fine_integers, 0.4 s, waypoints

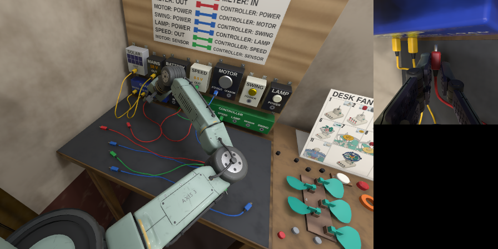R 826 227 54, 25 61 -75, 0 -78 -63, 12. Base. Camera 252 -152 523, 70 22 -68, 36 -93 8
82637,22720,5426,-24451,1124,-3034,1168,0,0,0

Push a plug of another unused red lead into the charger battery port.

84279,22633,5466,-24480,805,-2979,0,-3,-5,-2
